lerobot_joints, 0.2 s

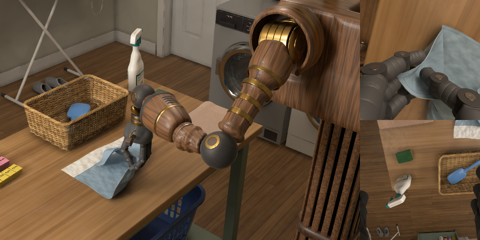R joints 110 -22 2 8 -111 -66, 672 31 568, 0 0 -100, 0 100 0, 126, tips 0 -75 145, 23 74 147, 0 74 147, -23 74 147. L joints -10 54 113 44 -96 -146, 404 480 125, 2 16 -99, 96 28 7, 1, tips 0 9 145, 23 -3 146, 0 -10 148, -23 0 145. Torso joints 910. Camera -537 1539 1129, 51 -70 -51, -79 -61 5
{"right_j1.pos": 110.5, "right_j2.pos": -22.5, "right_j3.pos": 2.2, "right_j4.pos": 8.3, "right_j5.pos": -111.1, "right_j6.pos": -65.8, "right_grip.pos": 100, "right_thumb_x.pos": 0.0, "right_thumb_y.pos": -75.3, "right_thumb_z.pos": 145.1, "right_index_x.pos": 23.0, "right_index_y.pos": 73.6, "right_index_z.pos": 146.7, "right_middle_x.pos": 0.0, "right_middle_y.pos": 73.6, "right_middle_z.pos": 146.7, "right_ring_x.pos": -23.0, "right_ring_y.pos": 73.6, "right_ring_z.pos": 146.7, "left_j1.pos": -9.6, "left_j2.pos": 54.2, "left_j3.pos": 112.7, "left_j4.pos": 44.3, "left_j5.pos": -95.6, "left_j6.pos": -145.9, "left_grip.pos": 1, "left_thumb_x.pos": 0.0, "left_thumb_y.pos": 8.8, "left_thumb_z.pos": 144.6, "left_index_x.pos": 23.0, "left_index_y.pos": -3.0, "left_index_z.pos": 146.0, "left_middle_x.pos": 0.0, "left_middle_y.pos": -9.8, "left_middle_z.pos": 148.4, "left_ring_x.pos": -23.0, "left_ring_y.pos": 0.4, "left_ring_z.pos": 144.7, "t1.pos": 909.9}

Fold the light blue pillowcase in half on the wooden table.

{"right_j1.pos": 110.6, "right_j2.pos": -22.5, "right_j3.pos": 2.1, "right_j4.pos": 8.3, "right_j5.pos": -111.0, "right_j6.pos": -65.8, "right_grip.pos": 100, "right_thumb_x.pos": 0.0, "right_thumb_y.pos": -75.3, "right_thumb_z.pos": 145.1, "right_index_x.pos": 23.0, "right_index_y.pos": 73.6, "right_index_z.pos": 146.8, "right_middle_x.pos": 0.0, "right_middle_y.pos": 73.6, "right_middle_z.pos": 146.8, "right_ring_x.pos": -23.0, "right_ring_y.pos": 73.6, "right_ring_z.pos": 146.8, "left_j1.pos": -18.0, "left_j2.pos": 59.3, "left_j3.pos": 116.6, "left_j4.pos": 44.3, "left_j5.pos": -89.6, "left_j6.pos": -143.9, "left_grip.pos": 0, "left_thumb_x.pos": 0.0, "left_thumb_y.pos": 3.7, "left_thumb_z.pos": 142.5, "left_index_x.pos": 23.0, "left_index_y.pos": -2.0, "left_index_z.pos": 145.8, "left_middle_x.pos": 0.0, "left_middle_y.pos": -0.8, "left_middle_z.pos": 145.3, "left_ring_x.pos": -23.0, "left_ring_y.pos": -1.5, "left_ring_z.pos": 145.6, "t1.pos": 909.9}
